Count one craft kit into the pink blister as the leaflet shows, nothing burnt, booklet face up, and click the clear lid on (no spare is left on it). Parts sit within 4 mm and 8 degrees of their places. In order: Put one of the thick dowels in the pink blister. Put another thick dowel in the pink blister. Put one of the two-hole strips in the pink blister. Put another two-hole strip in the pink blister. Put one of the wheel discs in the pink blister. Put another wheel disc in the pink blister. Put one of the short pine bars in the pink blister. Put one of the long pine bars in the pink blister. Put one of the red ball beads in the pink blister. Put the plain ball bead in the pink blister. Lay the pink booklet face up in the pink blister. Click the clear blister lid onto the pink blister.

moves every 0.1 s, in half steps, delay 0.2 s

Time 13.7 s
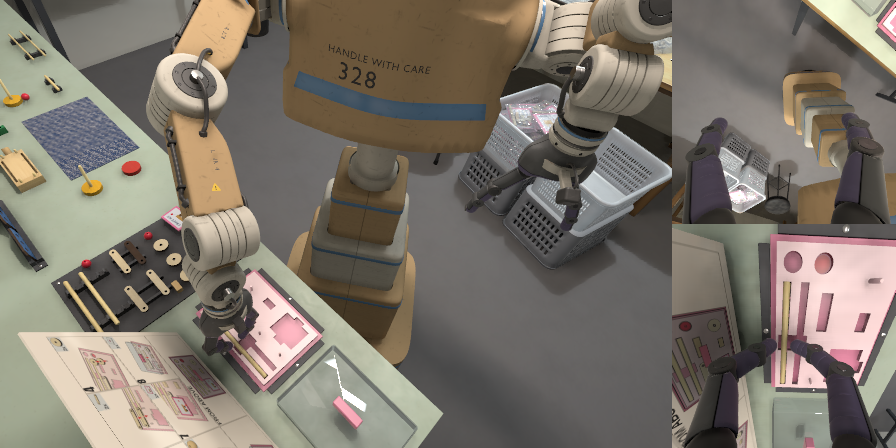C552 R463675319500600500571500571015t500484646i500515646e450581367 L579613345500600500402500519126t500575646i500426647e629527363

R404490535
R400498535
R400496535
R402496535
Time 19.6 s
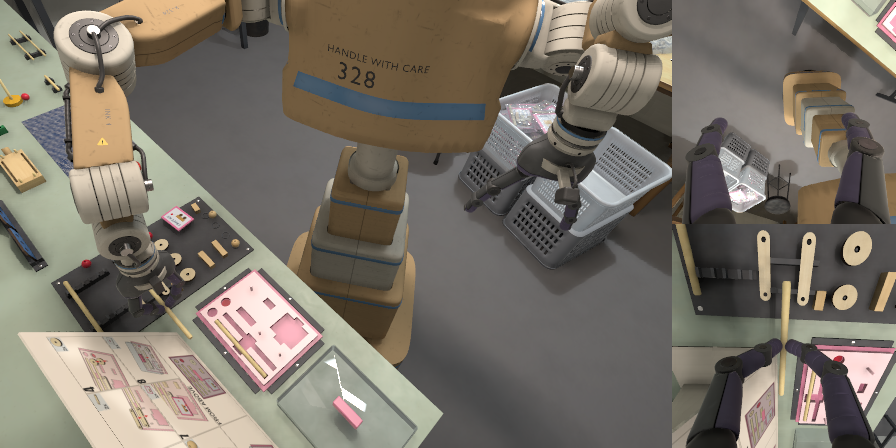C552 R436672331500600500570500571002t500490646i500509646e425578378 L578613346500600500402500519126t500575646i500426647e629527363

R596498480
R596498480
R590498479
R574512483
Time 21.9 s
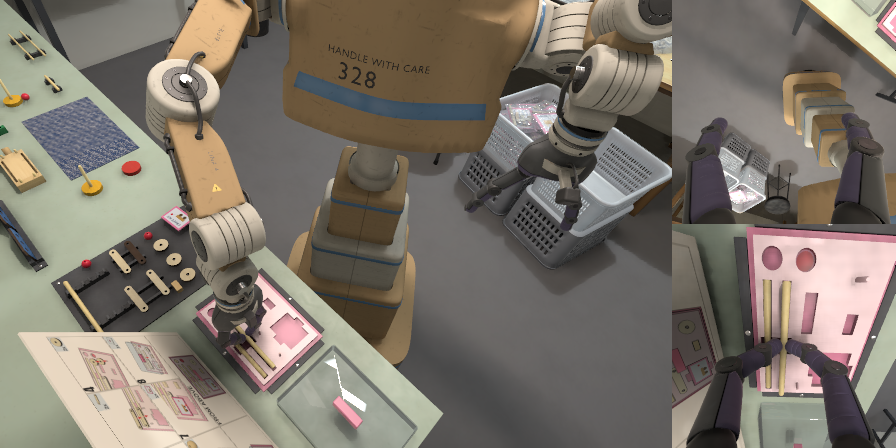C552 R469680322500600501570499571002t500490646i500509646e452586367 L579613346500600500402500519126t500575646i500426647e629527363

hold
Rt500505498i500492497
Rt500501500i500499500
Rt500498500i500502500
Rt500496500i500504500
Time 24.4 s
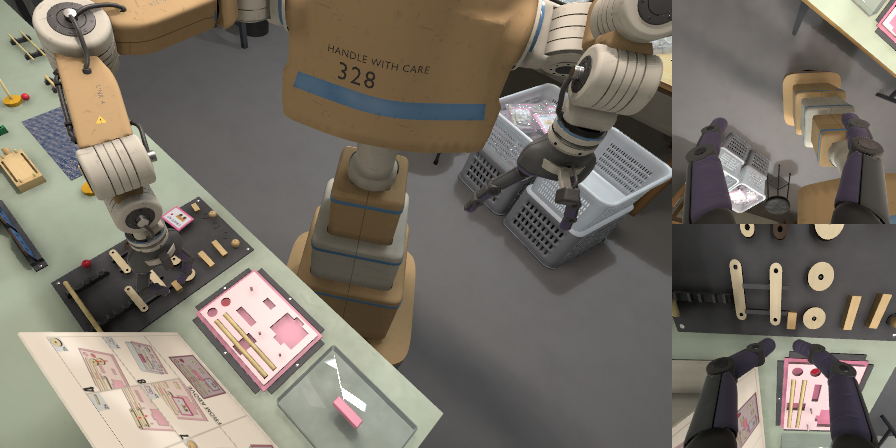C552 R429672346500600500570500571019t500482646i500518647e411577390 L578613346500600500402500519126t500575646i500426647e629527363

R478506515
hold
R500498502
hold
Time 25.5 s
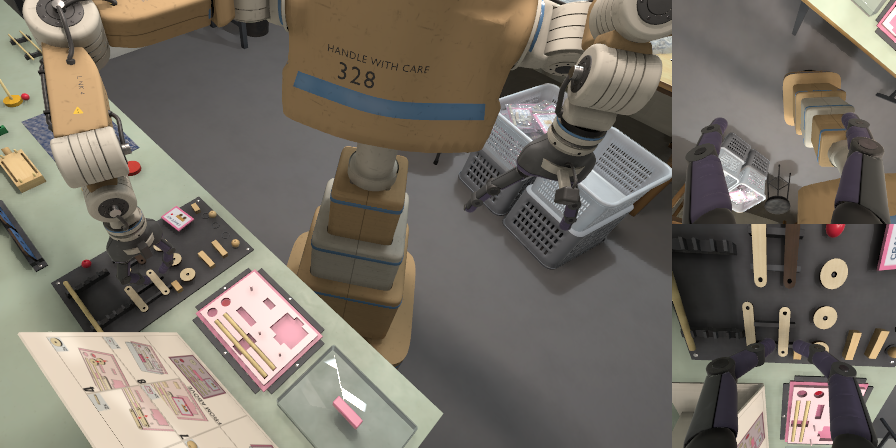C552 R422674349500600500570500571019t500482646i500518647e408577394 L578613346500600500402500519126t500575646i500426647e629527363

hold
R503508504498502500500
R503520504
R500526502
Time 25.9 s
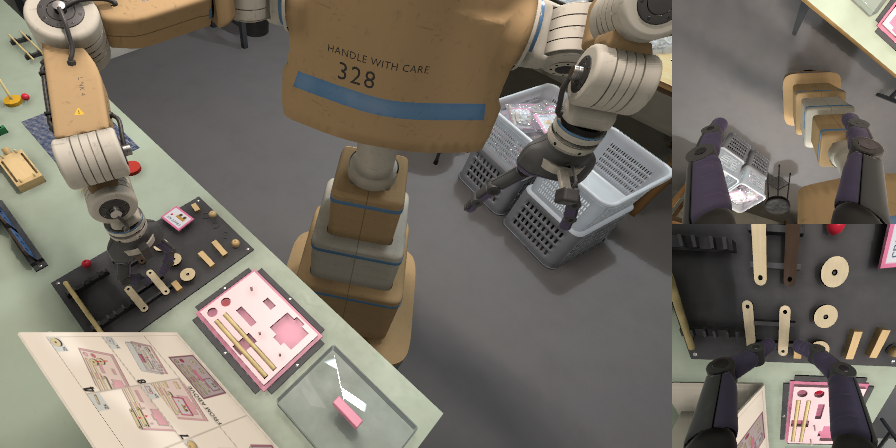C552 R423675349500600500571500571019t500482646i500518647e408578394 L578613346500600500402500519126t500575646i500426647e629527363

R500526502
R502518502
R502510502
hold
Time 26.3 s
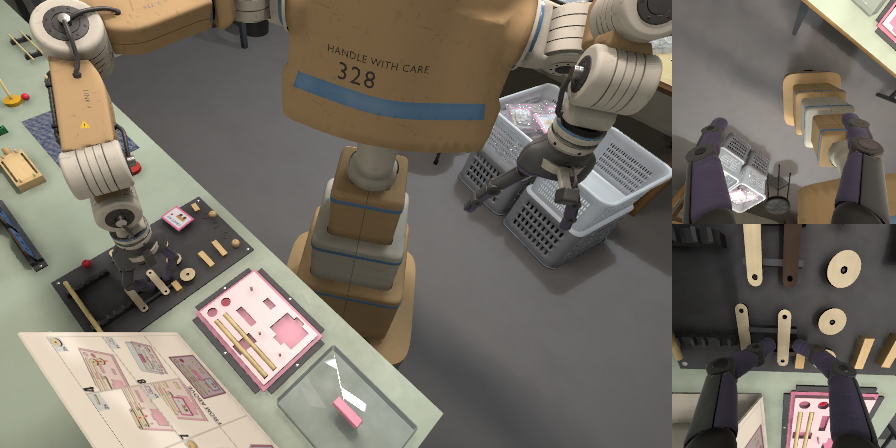C552 R423681349500600500571500571019t500482646i500518647e409581393 L578613346500600500402500519126t500575646i500426647e629527363

hold
hold
Rt500505500i500495500
hold
Rt500505500i500494500
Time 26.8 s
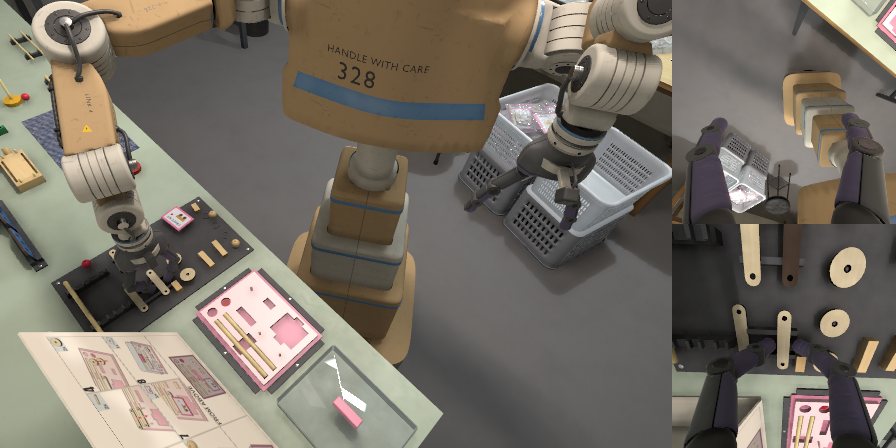C552 R423681349500600500571500571017t500483646i500517647e409582393 L578613346500600500402500519126t500575646i500426647e629527363

Ri500497500
Rt500503499i500494498
Rt500506497i500490495
Rt500509496i500486494
hold
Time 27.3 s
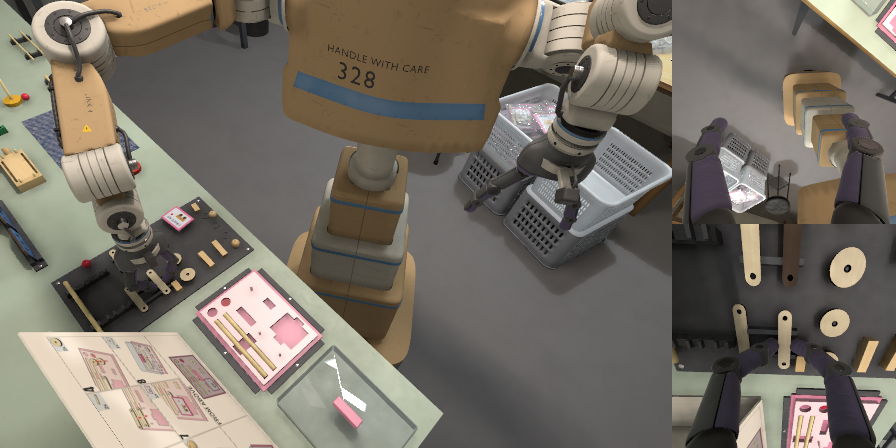C552 R423681349500600500571500571011t500486646i500514647e409582393 L578613346500600500402500519126t500575646i500426647e629527363

Rt500509496
hold
hold
R500480502
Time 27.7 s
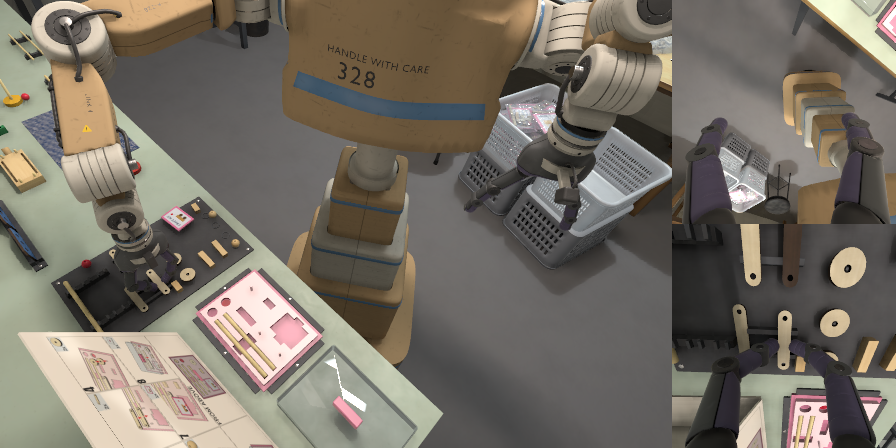C552 R423681349500600500571500571009t500487646i500513646e409582393 L578613346500600500402500519126t500575646i500426647e629527363

R504464501
R523456493
R543456479
R566472468
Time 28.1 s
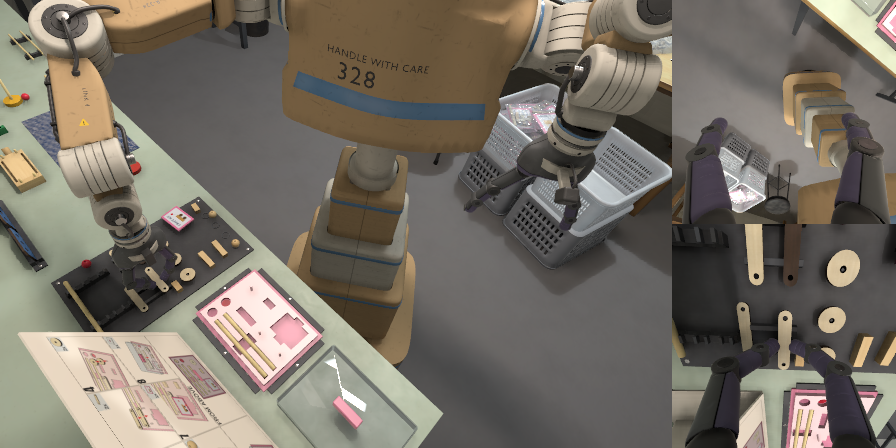C552 R423677349500600499571500571009t500487646i500513646e409579393 L578613346500600500402500519126t500575646i500426647e629527363

R585488459
R593496456
R591496456
R591498456e579502444
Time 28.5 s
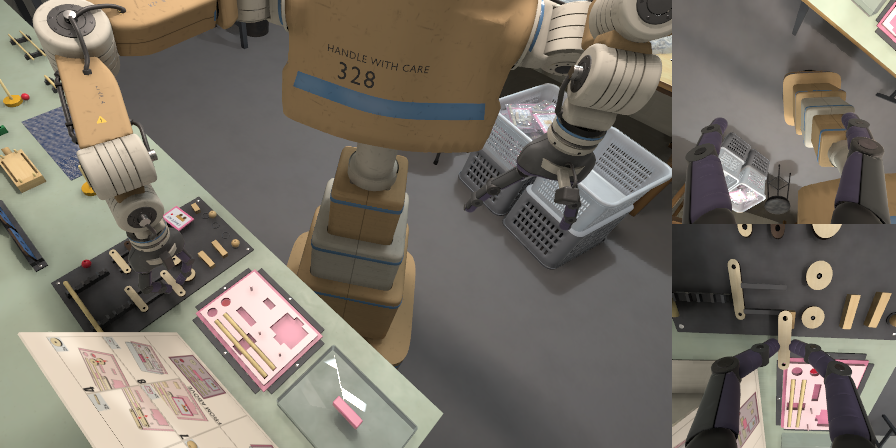C552 R436672342500600499571500571009t500487646i500513646e415578386 L578613346500600500402500519126t500575646i500426647e629527363

R589498456
R591496456
R587496459500502500500
R589498456
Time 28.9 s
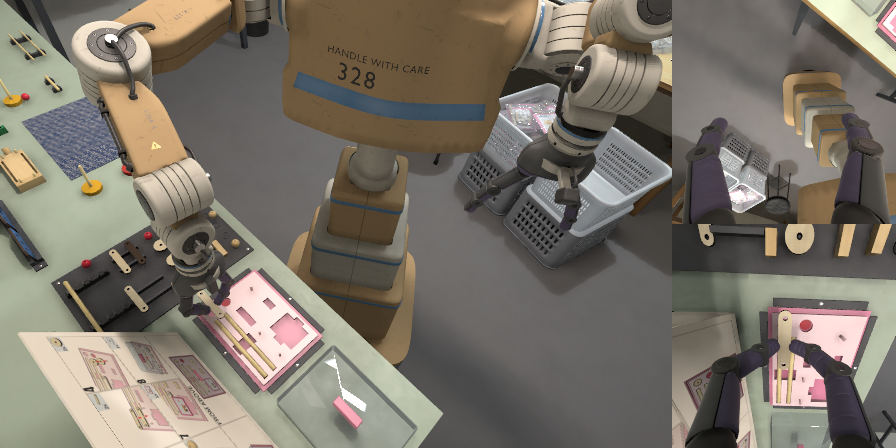C552 R457672330500600500571500571009t500487646i500513646e436579372 L578613346500600500402500519126t500575646i500426647e629527363

R587500457
R572510467
R549522478
R527524488
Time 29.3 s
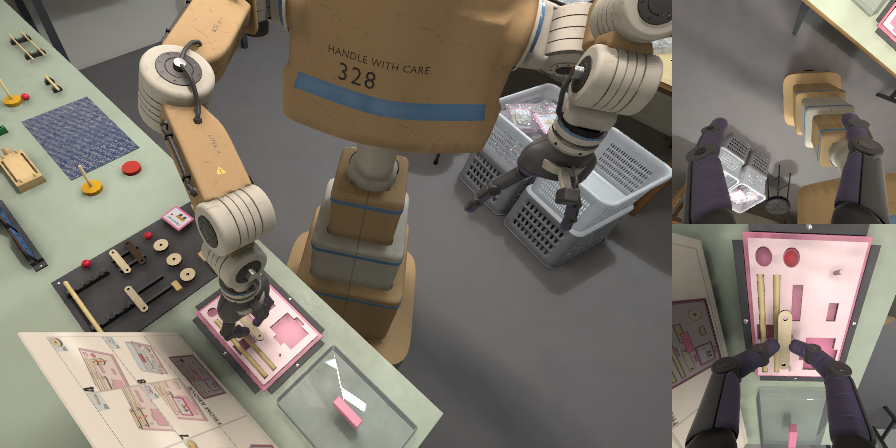C552 R476672321500600501571500570009t500487646i500513646e459582366 L579613345500600500402500519126t500575646i500426647e629527363

R508518497
R498510502
hold
R499498504498500500500
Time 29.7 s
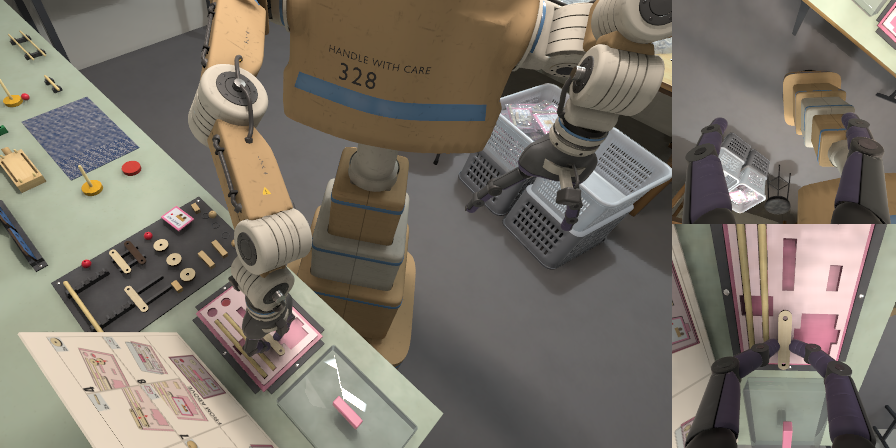C552 R481678318500600500571500570009t500487646i500513646e467586366 L579613346500600500402500519126t500575646i500426647e629527363

hold
hold
hold
hold
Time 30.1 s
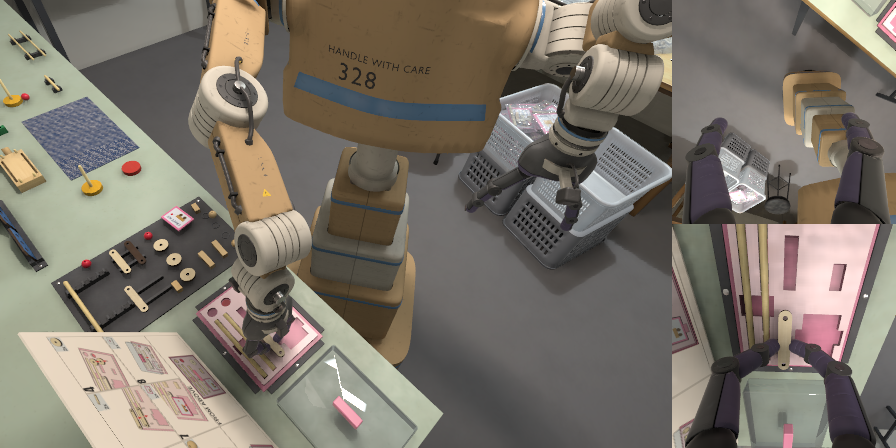C552 R481678318500600500571501570009t500487646i500513646e467586366 L579613346500600500402500519126t500575646i500426647e629527363

R495496509
R494498511
R495498509
hold
hold
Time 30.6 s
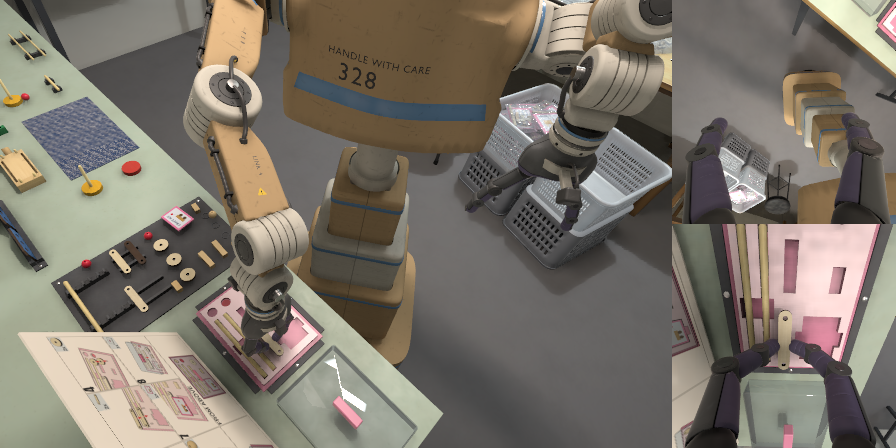C552 R481678318500600499571501570009t500487646i500513646e465586366 L579613346500600500402500519126t500575646i500426647e629527363

R499498504
R499502504
R499504504
R499506504
R499506506
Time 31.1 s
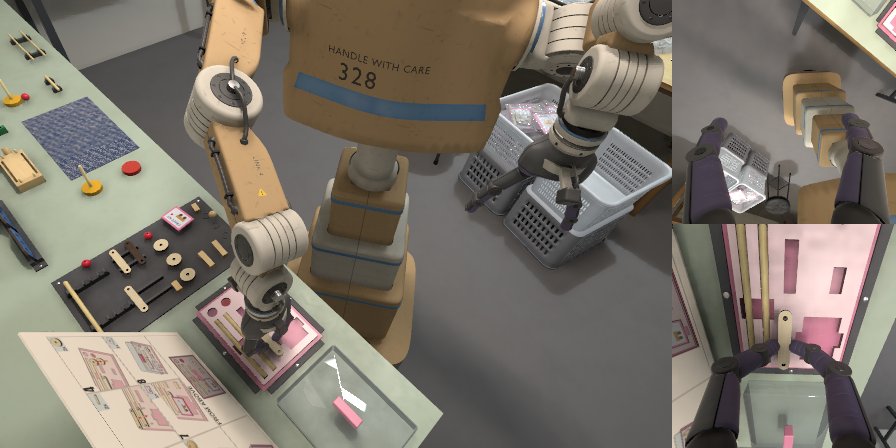C552 R481679318500600500571500570009t500487646i500513646e466587366 L579613346500600500402500519126t500575646i500426647e629527363

R499504506
hold
R499498504
hold
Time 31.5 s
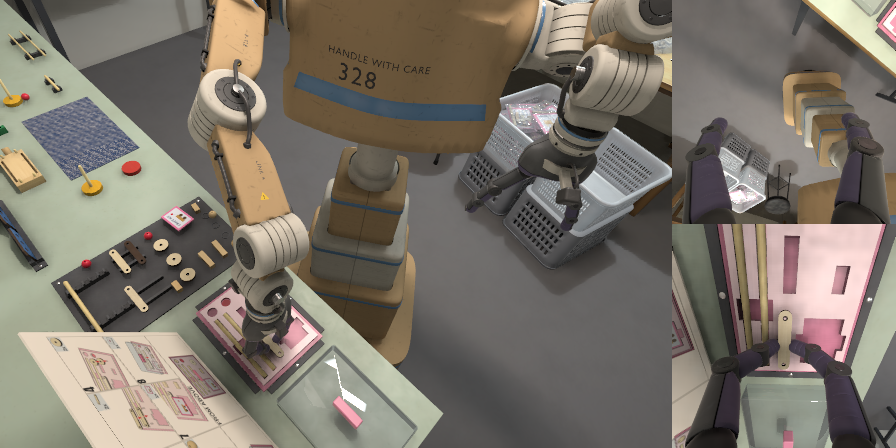C552 R481680318500600500571500570009t500487646i500513646e466588366 L579613346500600500402500519126t500575646i500426647e629527363

hold
R497498507502500500500t500506498i500490496
Rt500502499i500496499
R499496506t500499500i500501500
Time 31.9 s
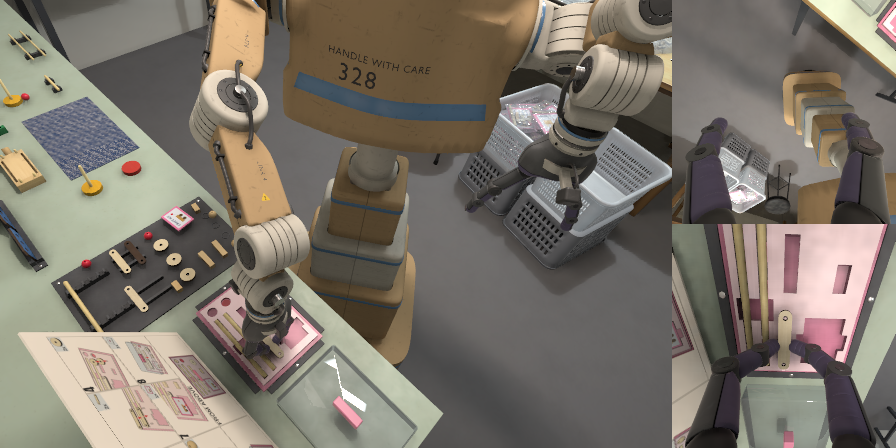C552 R481680318500600500571500570009t500487646i500513646e468588366 L579613346500600500402500519126t500575646i500426647e629527363

Rt500497500i500503500
Rt500497500i500503500
hold
Ri500502500
